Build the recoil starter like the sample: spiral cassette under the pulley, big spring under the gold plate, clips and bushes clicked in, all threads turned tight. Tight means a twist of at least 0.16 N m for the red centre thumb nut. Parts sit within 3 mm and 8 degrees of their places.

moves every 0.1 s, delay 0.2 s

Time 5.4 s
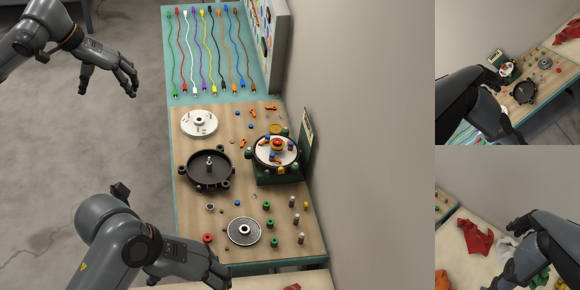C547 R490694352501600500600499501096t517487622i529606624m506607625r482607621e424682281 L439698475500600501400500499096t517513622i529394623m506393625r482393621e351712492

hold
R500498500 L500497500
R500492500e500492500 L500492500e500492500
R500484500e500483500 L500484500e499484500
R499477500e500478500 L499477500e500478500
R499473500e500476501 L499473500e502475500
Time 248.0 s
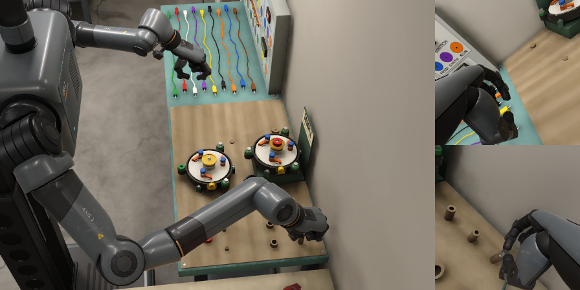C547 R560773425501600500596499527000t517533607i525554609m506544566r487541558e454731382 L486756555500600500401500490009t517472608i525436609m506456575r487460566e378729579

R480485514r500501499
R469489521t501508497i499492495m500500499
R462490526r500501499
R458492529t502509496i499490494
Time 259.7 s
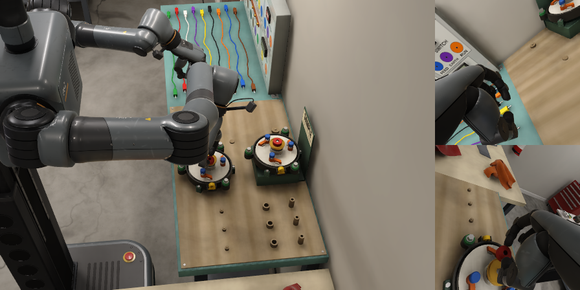C547 R499763479501600500453500412009t517528608i525562609m506545564r486543557e487683422 L486756555500600500401500490009t517472608i525436609m506456575r487460566e378729579

R500505505
hold
R500500499500500499500
hold
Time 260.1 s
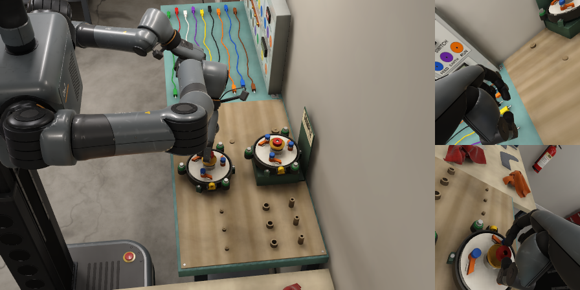C547 R498764483500600500470500405009t517528608i525562609m506545564r486543557e487684429 L486756555500600500401500490009t517472608i525436609m506456575r487460566e378729579

hold
hold
R499501499e500493501
R499504499e500493504
R500506500e499495505 Le500500500
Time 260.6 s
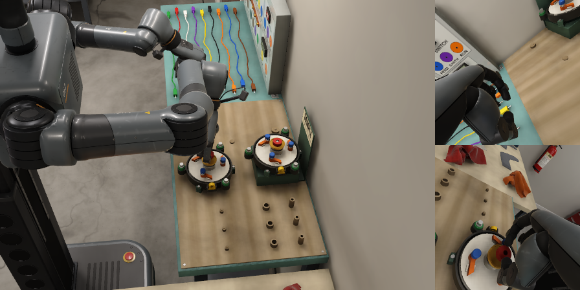C547 R498764483501600500470500405009t517528608i525562609m506545564r486543557e487683429 L486756555500600500401500490009t517472608i525436609m506456575r487460566e378729579

R500505500e499497504
Re500498501 Le499497500
hold
hold
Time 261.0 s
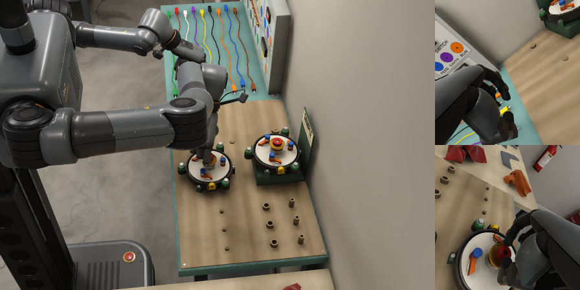C547 R498766483501600500470500405009t517528608i525562610m506545564r486543557e487681430 L486756555500600500401500490009t517472608i525436609m506456575r487460566e378729579

hold
Re500508497
Re500517493
R500501500500501500500e500518494
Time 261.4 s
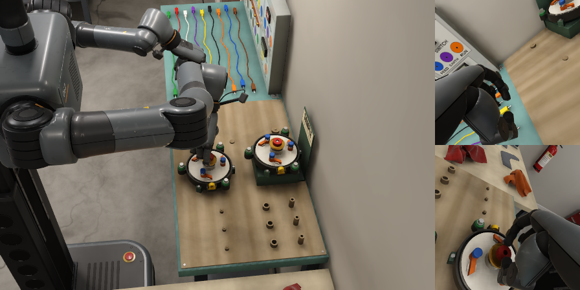C547 R498766483501600500470501405009t517528608i525562610m506545564r486543557e487681430 L486756555500600500401500490009t517472608i525436609m506456575r487460566e378729579

R501502501500512500500e500506501
R501503501500527500500e500500502
R501503502500541500500
R502503502500550500500
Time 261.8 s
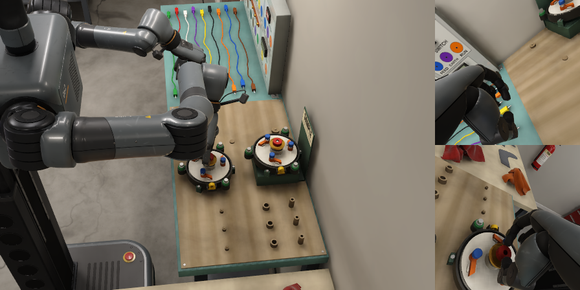C547 R498766483501600500464501407009t517528608i525562610m506545564r486543557e487686428 L486756555500600501401500490009t517472608i525436609m506456575r487460566e378730579

R502503501501555501500e501507478
R502503501501556501500
R502503501500557500500
R502503500500557500500
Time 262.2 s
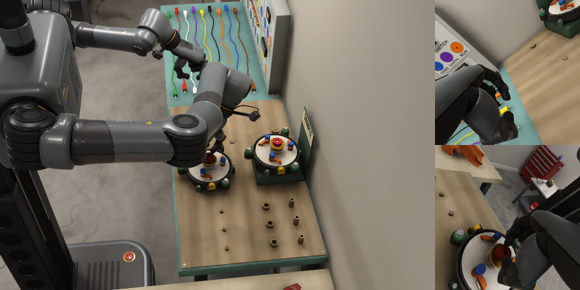C547 R499766484502600500418501442009t517528608i525563610m506545564r486543557e487688424 L486756555500600500401500490009t517472608i525436609m506456575r487460566e378729579

R502503499500556501500
R502503499500556501500e492497452
R502503499500557501500
R501503498501556500500e488484456
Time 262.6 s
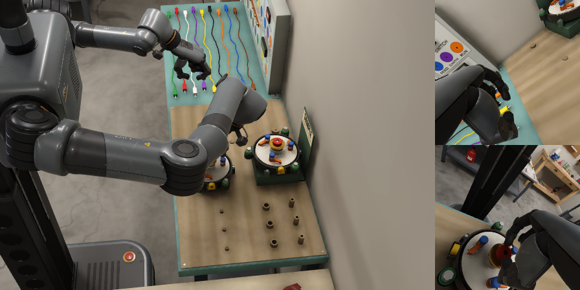C547 R500766484502600500405502531009t516528608i525562610m506545564r486543557e486690406 L486756555500600500401500490009t517472608i525436609m506456575r487460566e378729579

R500503498501549500500
R500504498500540501500
R500504498500536501500
R500504498500534500500
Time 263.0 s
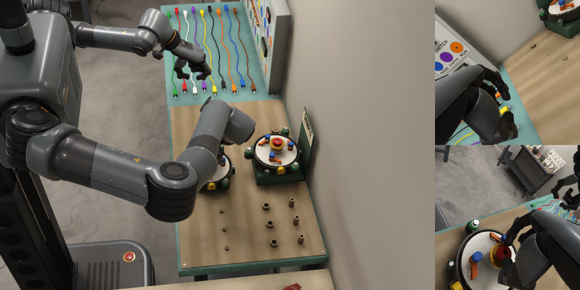C547 R500766484502600500448501585009t516528608i525562609m506545564r486543557e482683389 L486756555500600500401500490009t517472608i525436609m506456575r487460566e378729579

R499503498501531500500
R498503498501528501500
R498503499501529501500
R497504499500537501500
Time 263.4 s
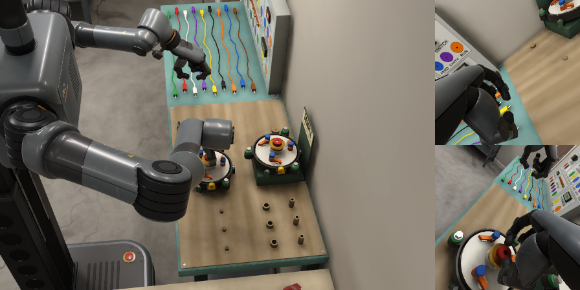C547 R501766484502600499502500600009t516528608i525562609m506545564r486543557e479677384 L486756555500600500401500490009t517472608i525436609m506456575r487460566e378729579

R497504498500546500500e485550488
R497503498501553500500e489548500
R497503499501556500500
R497503499500556500500
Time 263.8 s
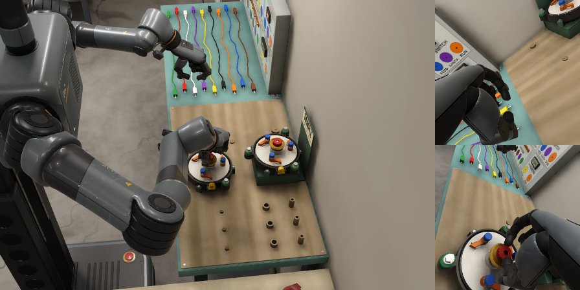C547 R501766483501600499552500585009t515528608i525562609m506545564r486543557e474692377 L486756555500600500401500490009t517472608i525436609m506456575r487460566e378729579

R497503500500556500500e504539538
R497503500500556500500
R497503501500556500500e500537549
R497503501499551500500
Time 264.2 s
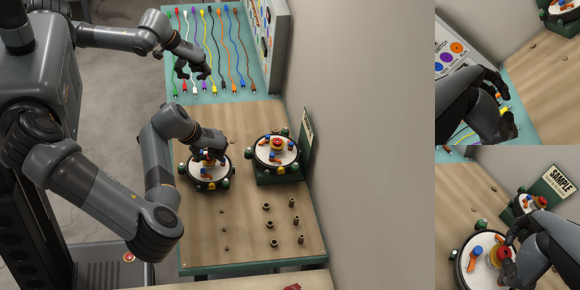C547 R500766482500600500598500520009t516528608i525562609m506545564r486543557e473710386 L486756555500600501401500490009t517472608i525436609m506456575r487460566e378729579

R497503502499544500500e509503541
R498503503499539500500e527464535
R498503502499538500500t505512495i499487493m500500499r500500499e531449534
R498503502499538500500t504511496i499488494e521459532
